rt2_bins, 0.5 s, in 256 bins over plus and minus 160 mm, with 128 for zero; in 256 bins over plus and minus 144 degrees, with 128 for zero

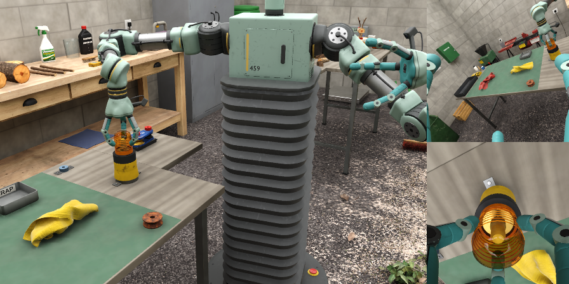R 357 -429 146, 0 0 -100, 92 40 0, 52, tips 0 -34 146, 30 17 146, -30 17 146. L 459 302 441, 28 -96 -7, -96 -28 -6, 142, tips 0 82 147, 71 -41 147, -71 -41 147. Base. Camera 1475 283 661, -87 -31 -38, -32 95 -2

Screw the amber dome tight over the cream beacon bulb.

0 129 128 128 128 128 128 188 128 128 128 128 128 128 128 128 128 128 128 128 128 128 128 0 128 128 128 128 128 128 128 128 128 128 128 128
